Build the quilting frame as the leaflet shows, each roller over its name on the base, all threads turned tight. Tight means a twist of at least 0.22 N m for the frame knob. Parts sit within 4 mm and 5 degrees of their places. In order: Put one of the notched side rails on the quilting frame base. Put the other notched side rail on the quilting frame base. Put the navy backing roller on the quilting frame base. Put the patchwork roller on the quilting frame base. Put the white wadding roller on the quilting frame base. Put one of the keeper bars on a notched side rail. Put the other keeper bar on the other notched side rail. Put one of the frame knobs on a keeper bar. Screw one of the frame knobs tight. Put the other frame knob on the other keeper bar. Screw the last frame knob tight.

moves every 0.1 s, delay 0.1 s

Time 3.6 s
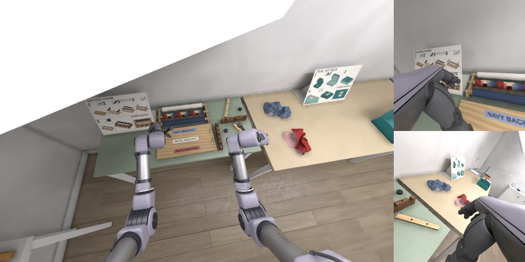C562 R576669328501599514593494535096t515488623i526605624m505606625r484606622l460602603e551651235 L445680348519593532572509431096t515512623i526395624m505394625r484394622l460398603e448645233

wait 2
Rr501490501l500498501
Rr504458494l505476507
Rr505437467l511447495
Rr504448447l512439467
Rr501476456l507460453
Rr500495478l502488465
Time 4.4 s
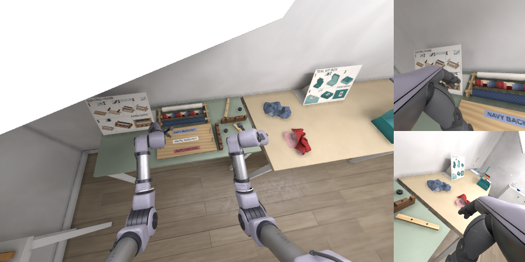C562 R576669328501599514593494535096t515488623i526605624m505606625r489540581l473540587e551651235 L445680348519593532572509431096t515512623i526395624m505394625r484394622l460398603e448645233

Rr500499493l499501484
Rr500500495l500501494
R501502500499497500500t500503501i500497501m500496500 L499504496
R502506501496492500500t500507501i499493501m500493500l500500498 L497509489499500501500
R504511501493486500500t500510501i499490501m500490500 L494517478497499501500
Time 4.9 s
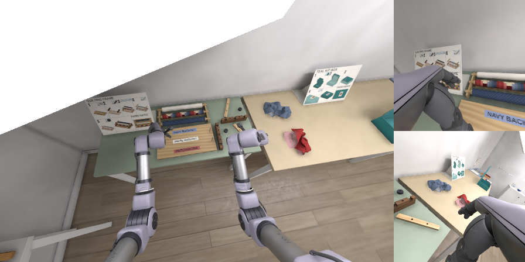C562 R576670328501599513592494539096t515489623i526604625m505604625r489540567l473537560e553651234 L445681347519593532572509431096t515512623i526395624m505394625r484394622l460398603e447646231

R506515502490480500500t500511501i499490500m500489500 L491524470496499502500
R508518502488474501500t500511500i499490500m500489500 L489531460495499502500
R509520502487470501500t500511500i499490500m500489500 L488535454494499502500
R510519501488467500500t500511500i499489500m500489500 L488535449493499503500
R511518500489465500500t500511500i499490500m500489500 L488533447493500503500
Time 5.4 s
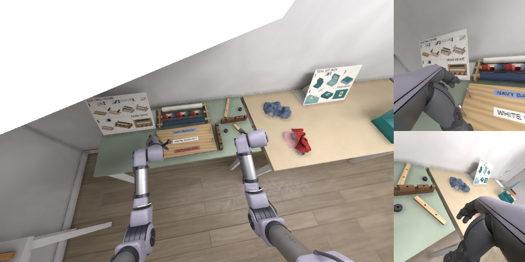C562 R580679328499600492566507575066t515506624i524587626m505588625r489540566l473538560e566651234 L439696327515596524573506432096t515512623i526395624m505394625r484394622l460398603e445652213

R512516499490464500500t500501500i500501500m500499500 L489531444493500503500
R512514499491464501500t500510499i500497499m500495499r500500498l500500499 L491528443493500503500
R512512498493464501500t500499500i500498500m500498500r500500499l500500499 L492524442493500503500
R512510498496463501500t500503500i500495500m500495500l500499500 L493522441493501503500
R512507498498463501500t500503500i500498500m500499500r500500501l500500501 L493520439493502503500
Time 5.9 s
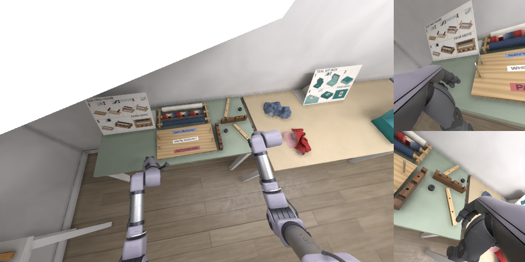C562 R587687327510597478505522597049t515515624i523580625m505579625r489540565l473538559e583647234 L434711296510599512573501431096t515512623i526395624m505394625r484394622l460398603e442653188

R513504498499462501500t501518497i499492499m500493498r500500499l500500499 L494517437493502503500
R513502498502463501500t500501500i500498500m500499500r500500501l500501500 L496513437492502503500
R513500499504464502500t500502500i500498500m500498500 L498510438492503503500
R512497499506463502500t499492501i500502500m500502501r500500501l500500501 L499507437492503503500
R511493500508464502500i500501500 L500503437493503502500
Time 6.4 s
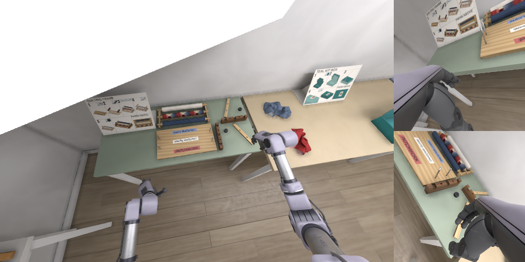C562 R593689327520597489446520582039t515521624i523575625m505575625r489540566l473538559e598641233 L431718264504600499570496429096t515512623i526395624m505394625r484394622l460398603e440649167

R510489501511466502500 L501500437492504502500
R509486502513467503500 L502497437492505502500
R508484503514470503500 L504493437492505501500
R507485503513475503500 L506489439492505500500
R504488503511481502500 L506487444492505500500
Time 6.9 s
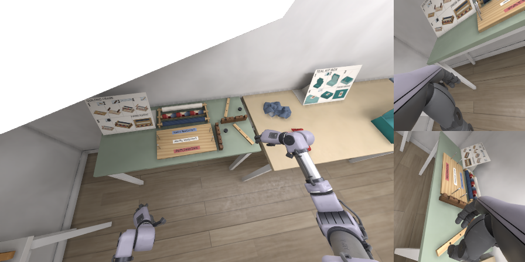C562 R598683328514597521407506536044t515517624i523576625m505576625r489540566l473538560e614630232 L432717230500599486565489424096t515512623i526395624m505394625r484394622l460398603e436634142

R503491502508487502500 L506487452493504500500
R501495502504493501500 L504489465495503500500
R501497501 L503492475496503500500
L502496486
hold
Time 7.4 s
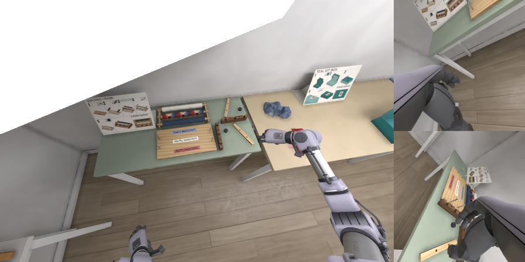C562 R599678330506594535401501516044t515517624i523576625m505576625r489540566l473538560e620624232 L435711205499597475559480421096t515512623i526395624m505394625r484394622l460398603e432618127

L500500499499500500500
L500500500
hold
B503502506
B511509520
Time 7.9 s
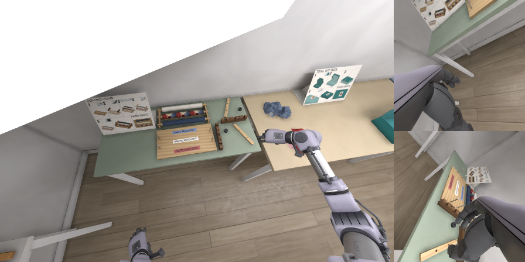C562 R599678330506594535401501516044t515517624i523576625m505576625r489540566l473538560e619624233 L435710205499597474558480421096t515512623i526395624m505394625r484394622l460398603e433618127

B521517537
B529524552
B532528559
B532528560
B528524552
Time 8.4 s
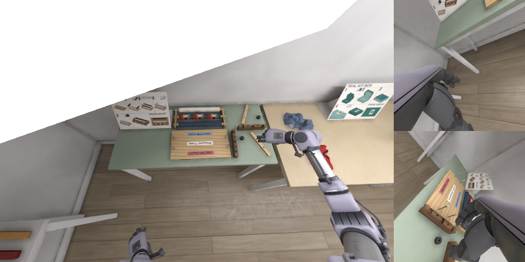C562 R599678330506594535401501516044t515517624i523576625m505576625r489540566l473538560e617624236 L435711205499597474558480421096t515512623i526395624m505394625r484394622l460398603e432618127

B520517537
B510508519
hold
hold
hold
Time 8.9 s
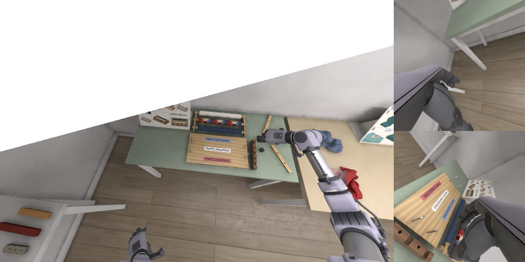C562 R599678330506594535401501516044t515517624i523576625m505576625r489540566l473538560e620624232 L435710205499597474558480421096t515512623i526395624m505394625r484394622l460398603e432618127

R499500501
hold
hold
hold
R500501500 L500501500
R500504500e500504500 L500504500e500504500
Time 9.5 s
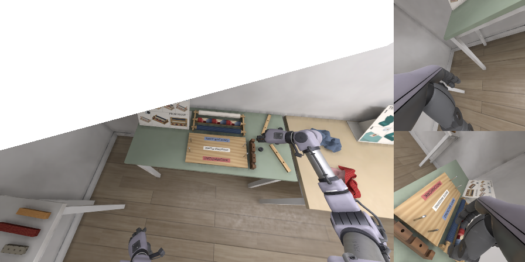C562 R599678330506594535401501516044t515517624i523576625m505576625r489540566l473538560e620624232 L435711205499597474558480421096t515512623i526395624m505394625r484394622l460398603e433618127

R500510500e500510500 L500510500e500510500
R500516500e500517500 L500516500e499517500
R500521500e500521500 L500521500e500521500
R500526500e498524500 L500526500e502524501
R500525500e498523500 L500525500e502522501
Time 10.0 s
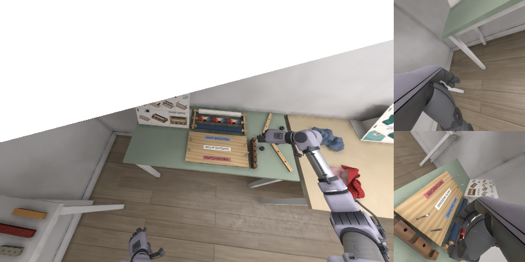C562 R599679330506594535401500516044t515517624i523576625m505576625r489540566l473538560e619626232 L435711205499597474558480421096t515512623i526395624m505394625r484394622l460398603e433620128

R500523500e499522500 L500523500e501522500
R500522500e500521500 L500522500e500521500
R500520500e500520500 L500520500e500520500
R500520500e500520500 L500520500e500520500
R501520500e500520500 L500519500e500520500
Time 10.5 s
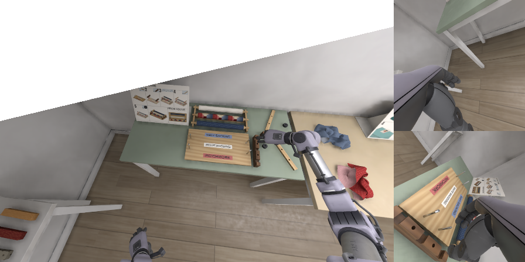C562 R599680330506594535401500516044t515517624i523576625m505576625r489540566l473538560e619626232 L435712205499597474558480421096t515512623i526395624m505394625r484394622l460398603e433620128

R501521500e500521500 L500520500e500521500
R500520500e501521500 L500520500e500521500
R500520500e501520500 L500521500e500521500
R500520500e500521500 L500521500e500521500
R500521500e500521500 L500521500e500521500
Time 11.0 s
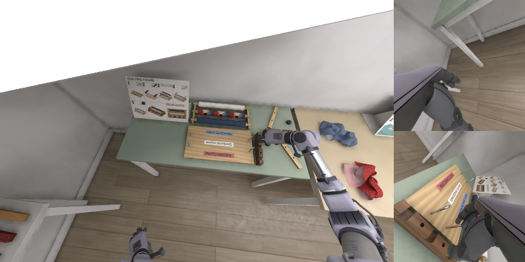C562 R599680330506594535401501516044t515517624i523576625m505576625r489540566l473538560e619625232 L435712205499597474558480421096t515512623i526395624m505394625r484394622l460398603e433619128

R500521500e500521500 L500520500e500521500
R500518500e502519500 L500518500e498520499
R500512500e504515499 L500512500e497516498
hold
hold
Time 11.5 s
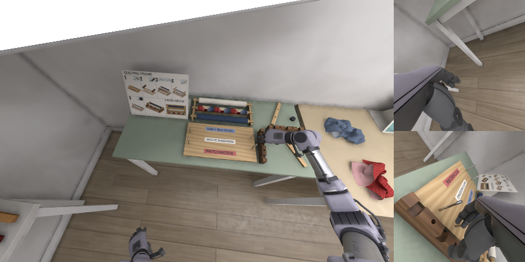C562 R599678330506594535401501516044t515517624i523576625m505576625r489540566l473538560e620624232 L435711205499597474558480421096t515512623i526395624m505394625r484394622l460398603e433618127

hold
hold
L500501500
R500501500
R501505500
R501509500
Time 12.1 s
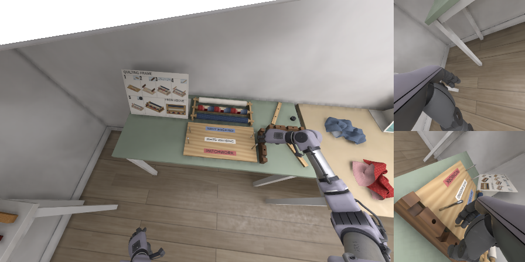C562 R599678330506594535401501516044t515517624i523576625m505576625r489540566l473538560e620624232 L435710205499597474558480421096t515512623i526395624m505394625r484394622l460398603e433618127

R501514500
R501519500
R500520500
R500520500
R500515500
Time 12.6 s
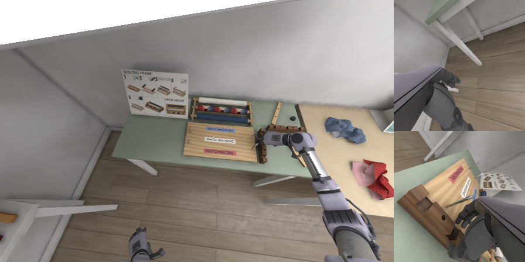C562 R600687330506594535401500516044t515517624i523576625m505576625r489540566l473538560e615629233 L435710205499597474558480421096t515512623i526395624m505394625r484394622l460398603e433618127

R500510500500500500500
hold
hold
hold
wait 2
Rt500503500i500497500m500497500
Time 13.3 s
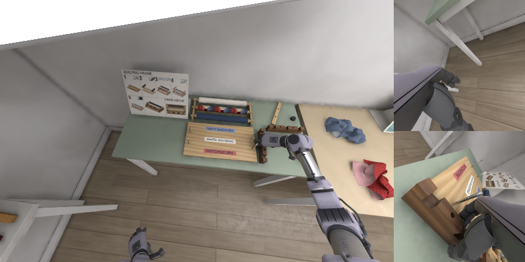C562 R600691330506594535401500516044t515517624i523576625m505576625r489540566l473538560e613630234 L435710205499597474558480421096t515512623i526395624m505394625r484394622l460398603e433618127

Rt500505500i500495500m500496500
Rt500505500m500496500
Rt500504500i500495500m500496500
Rt500504500i500495500m500496500
Ri500495500m500496500
Rt500504500i500495500m500496500
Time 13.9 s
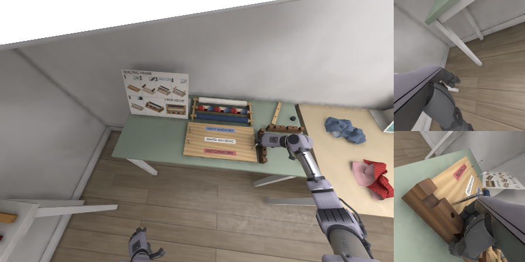C562 R600691330506594535401500516032t515523624i522569625m505570625r489540566l473538560e613630234 L435710205499597474558480421096t515512623i526395624m505394625r484394622l460398603e433618127

Rt500504500i500495500m500496500
Rt500504500i500495500m500496500
Rt500499500i500495500m500496500
Ri500499500m500496500
Rm500496500
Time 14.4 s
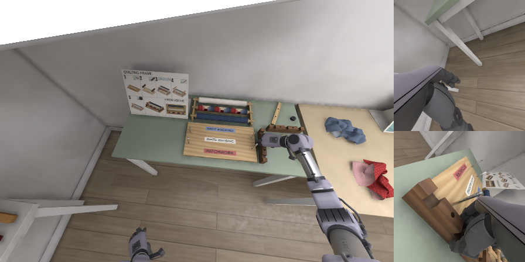C562 R599691330506594535401500516023t515525624i522563626m505563625r489540566l473538560e613630234 L435710205499597474558480421096t515512623i526395624m505394625r484394622l460398603e433618127

Ri500501500m500495500
Rt501506499i500496499m500499499
Rt502517496i499491497m500494497r500500498l500500498
Rt503527492i499486496m500490495r500500497
R500496500t503528490i499486495m500488494l500500497
R500486500t503528490i499485495m500487494r500500497
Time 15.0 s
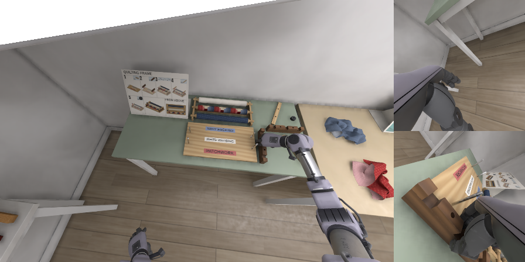C562 R600691330506594535401500516019t515527624i522561625m505561625r489540564l473538558e613630234 L435710205499597474558480421096t515512623i526395624m505394625r484394622l460398603e433618127

R500473501i499484494r500500497l500500498
R499460501l500500498
R496450502500499501500m500487494r500500497l500500498
R490443503
R481450507500498500500r500501497l500501498
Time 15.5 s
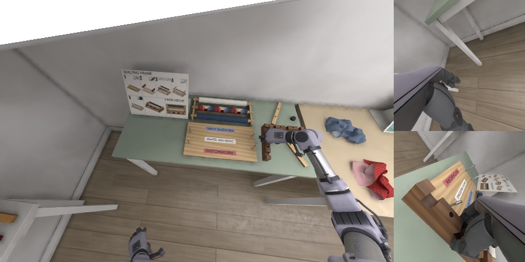C562 R598671330506594535401500515018t515528624i522561625m505561625r489540560l473538555e624619233 L435710205499597474558480421096t515512623i526395624m505394625r484394622l460398603e432618127

R469469510500496500500
R466490511500495501500
R475505508r500501498l500501498
R488509504500499500500
R496505501
